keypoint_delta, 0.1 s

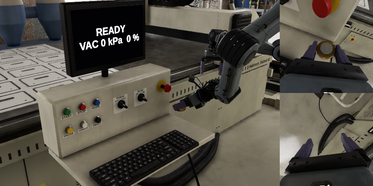R 404 485 1526, -8 99 -8, -100 -8 2, 94. L 181 533 1182, -67 56 49, 59 0 81, 59. Base. Camera 619, 0 37 93, 100 1 0

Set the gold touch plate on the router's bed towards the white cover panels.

R500500501 L526493542500500496508500515 B500500500
